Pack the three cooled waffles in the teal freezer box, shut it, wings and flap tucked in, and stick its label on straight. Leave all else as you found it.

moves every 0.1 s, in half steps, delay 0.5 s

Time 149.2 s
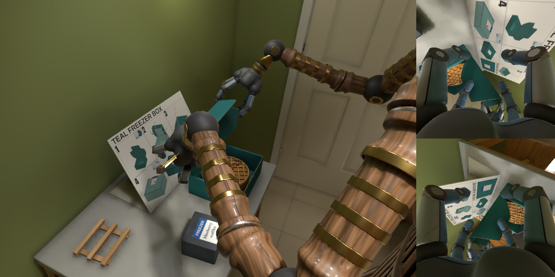C536 R528659516442579480551516416099t500440679i560500679m501559679r440500679e667625501 L489659435481579558402484489099t500560679i559500679m501441679r440500679e537612296

R533542478501488502500 L539540492501510502500e529522500
R535544483 L538544487500504500500e525518494
R532548488m498502501 L531546485e525516493
R528550489 L525550486500500500500m498499501e525516494
R525546493501500498500 L521546487496500501500
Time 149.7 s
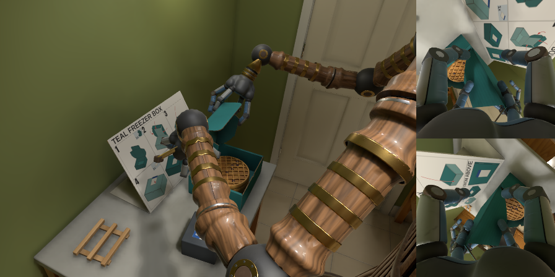C536 R524664504450579464573516434100t500440679i560500679m500560678r440500679e660621506 L495664445498579561403484517100t500560679i559500679m500440678r441500679e529609302

R522534496506500492500m498501500 L517534489490500501500
R518520499512500484500r501502500 L515520487479500500500m499499500r501499499
R518508499520500475500m498500500 L515508487469500501500
R519502501523500472500r503502500 L513502488465500502500e459496546
R519500501522500475500 L511500488467500502500m499500500e479510550
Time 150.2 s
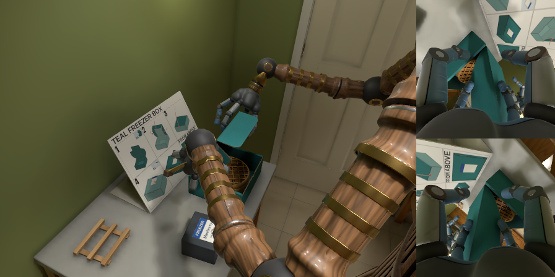C536 R532676499452579462576516438101t500440679i560500679m500561679r440499679e667627498 L504676442501579562404484522101t500560679i559500679m499439679r440501679e537614300

R516502497516500483500r504502500 L512500492475498499500r503498500e495520545
R510500499508500491500m500500499 L509500495485500500500m501500500r503498500e498512528
R506500498m502499499r505502500 Lr504498500
Rr505503500 Lr504498500
Rm501500500 Lm501501499
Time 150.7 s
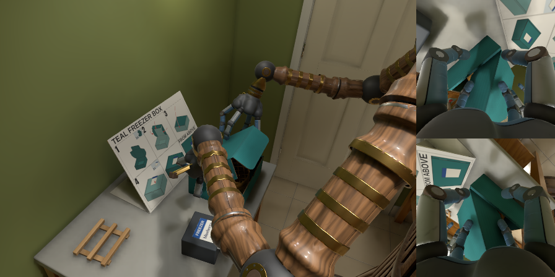C536 R537682499463588470578512439101t500440679i560500679m500561679r438499679e664625501 L507682438501588548404487525101t500560679i559500679m499440679r438501679e532614305

hold
hold
R501474525 L479482485r504498500
R499446546 L453468474500500500500
R498422551r500499499 L432472481504502501500r501499500
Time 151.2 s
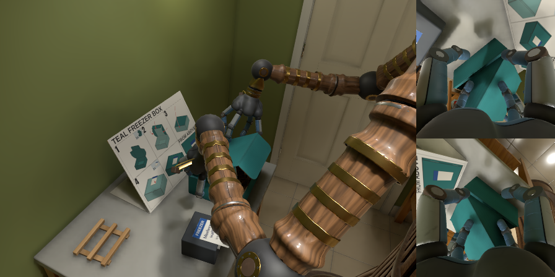C536 R539683499473594478579509440100t500440679i560500679m500560679r440499679e662623503 L509683437501594535404491526101t500560679i559500679m499439679r440501679e532616310

R501410537r498498499 L426490497509504502500r499501500
R508400512r497498500 L433520520513504502500r498501500
R515398487 L447550541518506503500r498501500
R516404464502506499500 L463570544518506503500
R516416443502512501500 L475578535513504502500e514528540
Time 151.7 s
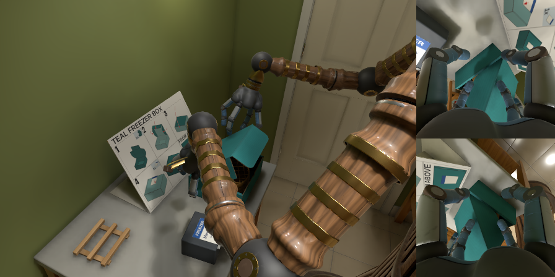C536 R539675505473594479579509440100t500440679i560500679m500560679r443502679e661620506 L502679433501594535404491526100t500560679i559500679m500441678r443499679e530614309

R513442419506520505500 L491574517509502503500
R508470402509528508500 L505562503
R505490392509532508500 L509536495
R503502391509532508500
R501506393509532508500 L502500499
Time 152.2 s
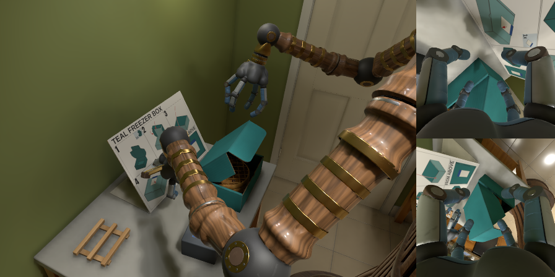C536 R541651506472594480578510438100t500440679i560500678m500560679r440500679e661614514 L487688441502589545405487530100t500560679i559500679m500441678r441500679e527614313

R502508395511534509500
R502508395511534509500
R503506397509532508500
R502504410509528508500
R503504426508522506500
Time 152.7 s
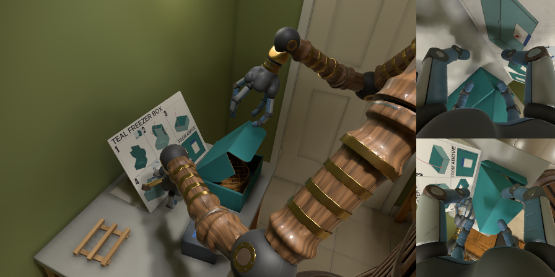C536 R542644478462593498556521420100t500440679i560500678m500560679r440500679e660623502 L486701442502587549406485530100t500560679i559500679m500441678r441500679e531618317

R504502459505512503500
R504502486
hold
L504498501
hold
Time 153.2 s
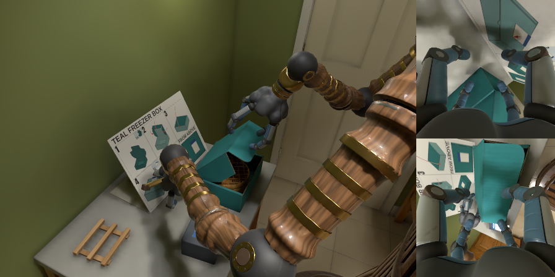C536 R541645452458589518529532410100t500440679i560500678m500560679r440500679e652631486 L486701443502587549406485530100t500560679i559500679m500441678r441500679e531618317

hold
hold
R504498501 L501496498
hold
hold
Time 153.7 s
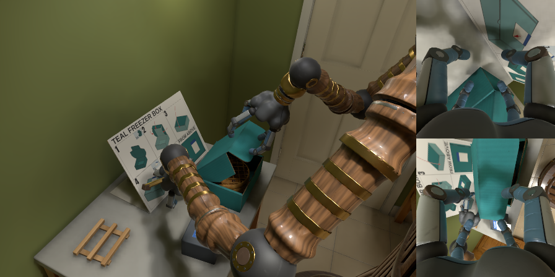C536 R541646449458588521525533409100t500440679i560500678m500560679r440500679e649632482 L486701443502587549406485530100t500560679i559500679m500441678r441500679e531618317

hold
R490516507 L510498497
R479536513 L517498495
R488548510 L513498496
R502552501
R508552500
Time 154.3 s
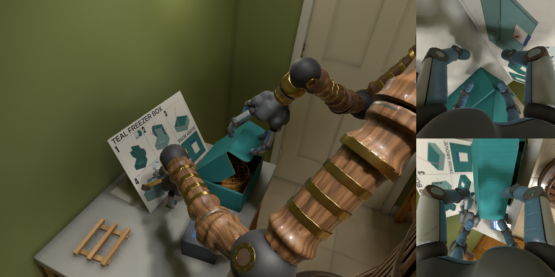C536 R541646449458588521526533409100t500440679i560500678m500560679r440500679e649632482 L486701442502587549406485530100t500560679i559500679m500441678r441500679e531618317

R506554500
R504556501
R504556501
R508554498m501500501 Lr499500500
R511554497
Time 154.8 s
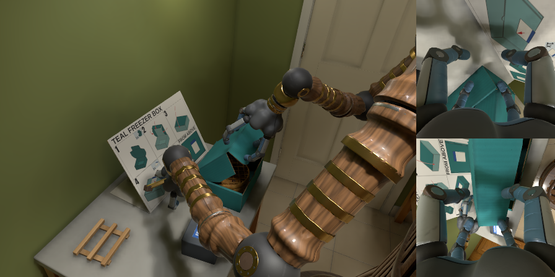C536 R538654450458589520526533409100t500440679i560500678m499560679r440500679e652633481 L488701442501587549406485530100t500560679i559500679m500441678r441500679e532619316

R513554496
R515552495i499499500r501501500
R524538491i499498501e525504499
R535526485r502502500e526502503
R539526482m499499499e524500510
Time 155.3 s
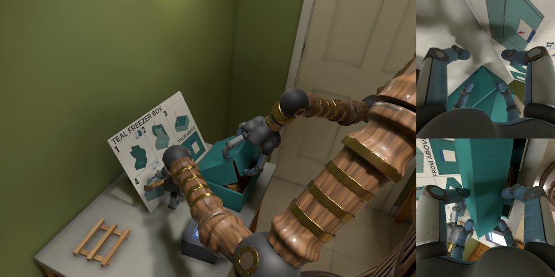C536 R539671450458588520526533409100t500440679i560501678m500560679r440500679e659635479 L488701442502587549406485530100t500560679i559500679m500441678r441500679e532619316

R535534485e520498511
R526542490i500501499r504503499e513498509
R517544495e508500506
R510538497e504500501
R506530498r503502500e504500499
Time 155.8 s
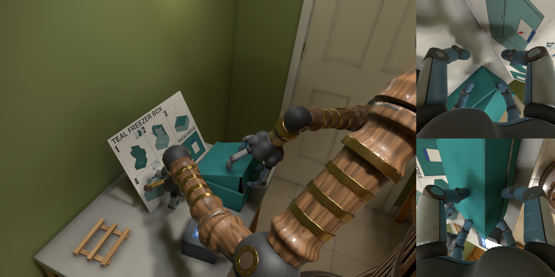C536 R544682448457588521525533409101t500440679i560500679m501560680r438498679e666636480 L488701442502587549406485530100t500560679i559500679m500441678r440500679e532619316

R504518499
hold
hold
Rr502501500
R504492499 L501494498t500498500i497500500m500502500r503500500
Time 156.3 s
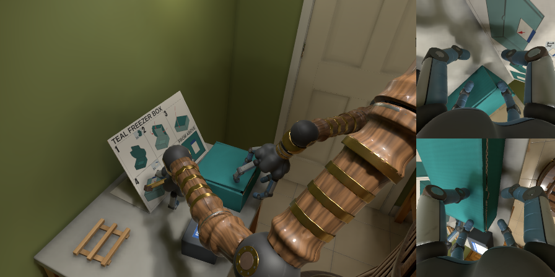C536 R550693445458588521525534409100t500440679i559500679m500559679r440500678e670636482 L488701442502587549406485530100t500560679i559500679m500441678r440500679e532619316

R502462499 L492470486500498500500t500492500i492500500m500508500r508500500
R497430503r500499500e488502493 L484444474t500488500i488500500m500511500r512500500
R484422509500500494500r498499500e476508474 L487442462501494504500t500488500i488500500m500511500r512500500
R471432515499500490500e458512458 L499452456502488506500t500489500i488500500m500511500r512500500
R466440519498502488500e447508462 L503458453502486506500t500489500i488500500m500511500r512500500
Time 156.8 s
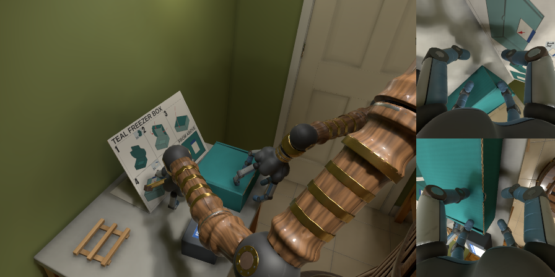C536 R550695445458588521525533409100t500440679i560500678m500559679r441501679e670636482 L488701442502587549406485530100t500560679i559500679m500441678r440500679e532619316

R463452530500502487500e439498483 L508464452500484508500t500489500i488500500m500511500r512500500e524488447
R459462544500502487500 L516470449501480510500t500488500i488500500m500511500r512500500e524482441
R457468552501502489500 L520474448501480510500t500489500i488500500m500511500r512500500e539490442
R452470562499500490500 L531476443501478510500t500495500i494500500m500510500r506500500e544484437
R447474574498500488500 L546478436502474512500t500496500i495500500m500505500r505500500e548476429
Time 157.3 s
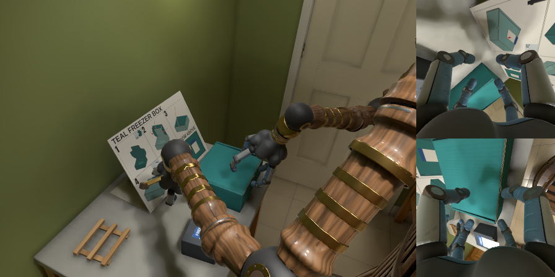C536 R545679447463591520527531409100t500440679i560500678m500559679r441500679e665637478 L485688433495587549404482523069t500544679i544500679m500455678r456500679e534616307

R444478579498502488500 L560484436503474511500t500499500i498500499m500501500r502500499e575494436
R444480579498502488500 L568490440503474511500t500495498i492500497m500505497r508500497e602512451
R447480581498502488500 L575494444502474512500t500499499i498500499m500502499r502500499e612518464
R444478584500500487500 L581498449501476510500t500496498i493500497m500507497r507500497e614512470
R445480581498500488500 L586502451501476510500t500494497i490500495m500510496r510500495
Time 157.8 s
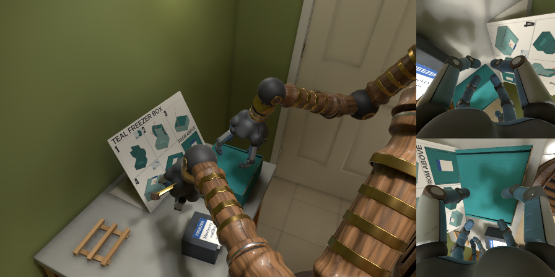C536 R533669461475595520530527408100t500440679i560500678m500560679r440500679e647632482 L489681417477585548404472504039t500529679i529500679m500471679r471500679e544613290

R451480573499502490500 L588504451502476512500t500493497i489500495m500511495r511500495
R465486556500502494500 L592506452502476512500i494500497m500507497r506500497
R483492528 L593506449501476510500t500506504i511500505m500491505r490500505
R500496506 L589512450502474512500r488500506
L582528454502472514500m500491505
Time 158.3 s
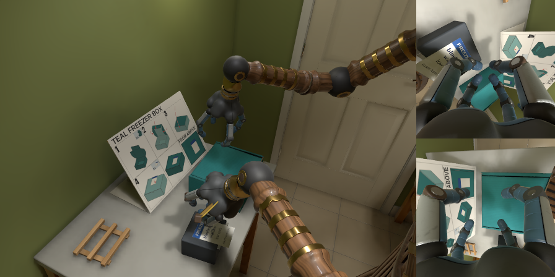C536 R518665483489598519532522408100t500440679i560500678m500560679r440500679e627616494 L507679401457580542410462480029t500525677i522500677m500476676r478500677e572614275

L565546466502474512500
R502500501500500500500 L535560485500480508500t500501500
L510556499500488506500
L501532502
L502508499500498500500
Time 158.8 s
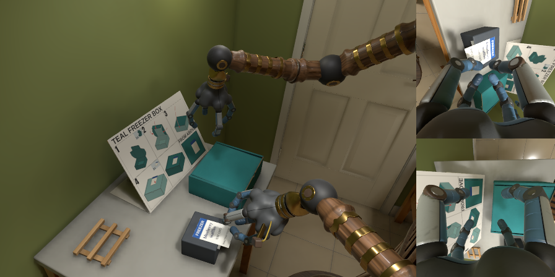C536 R511662493493598518532519407100t500440679i560500678m500560679r440500679e618607498 L530681387439572531423452458031t500525679i524500678m500475678r476500678e608610269

L503498497
hold
hold
hold
R503500503 L502500501
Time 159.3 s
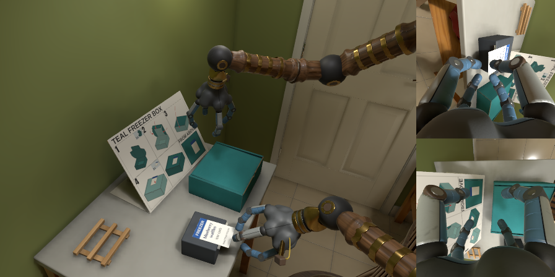C536 R511663493494598518532519407100t500440679i560500678m500560679r440500679e618607498 L536693384430568523432448448033t500527679i526500678m500474679r474500679e625613277

hold
hold
hold
L485508505502502506500
L469518507503502510500
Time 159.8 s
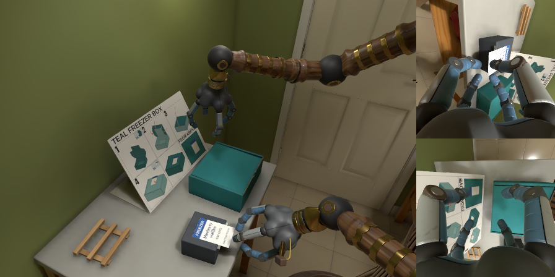C536 R511662493493598518532519407100t500440679i560500678m500560679r440500679e618607498 L537692383430568523432448448033t500527679i526500678m500474679r474500679e626612277

L464514511503500510500
L467506510502500508500
L473498508502500506500
L481490508501500504500
L491482505
L500478500
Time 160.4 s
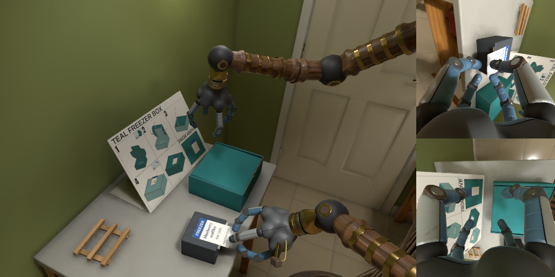C536 R511663493493598518532519407100t500440679i560500678m500560679r440500679e618607498 L533695385428565524434446448033t500527679i527500678m500474679r474500679e625614278

L504484499
hold
hold
hold
Lt500495500i496500500m500505500r505500500
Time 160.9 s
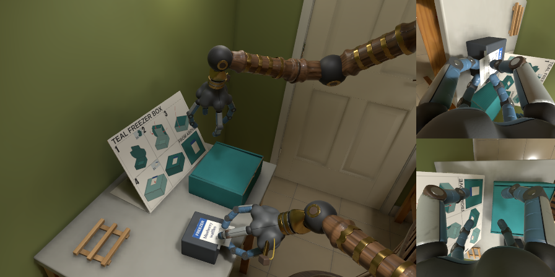C536 R511663493493598518532519407100t500440679i560500678m500560679r440500679e618607498 L526694387425562525436444447033t500527679i527500678m500474679r474500679e623617281

hold
Lt500495500i496500500m500505500r505500500
Lt500495500i495500500m500506500r505500500
Lt500495500m500505500r505500500
Lt500495500i495500500m500506500r505500500
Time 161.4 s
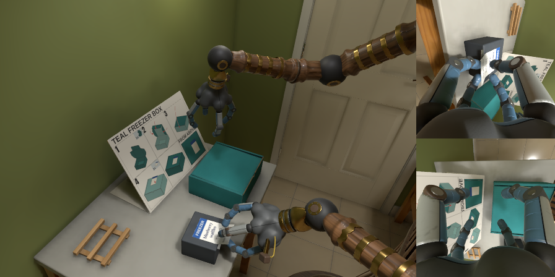C536 R511663493493598518532519407100t500440679i560500678m500560679r440500679e618607498 L526692387425562525436444447033t500527679i527500678m500474679r474500679e623617280

Lt500495500i495500500m500506500r506500500
Lt500495500i495500500m500506500r506500500
Lt500495500i495500500m500506500r506500500
Lt500495500i495500500m500507499r506500499
Lt500499500i495500500m500502499r507500499
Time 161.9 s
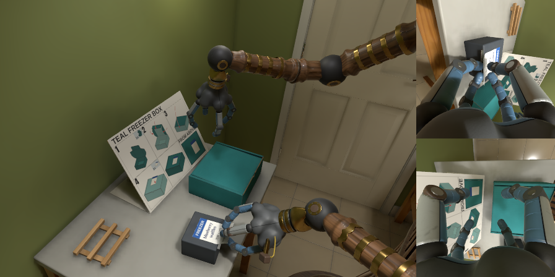C536 R511663493493598518532519407100t500440679i560500678m500560679r440500679e618607498 L526692387425562525436444447017t500518679i520500679m500482679r482500679e623617280

Lt500500499i494500500r502500499
Lt500496498i496500498m500506497r505500497
Lt500492497i492500495m500511495r509500495
Lt500490495i489500492m500515492r514500492
Lt500490494i488500492m500516491r515500491
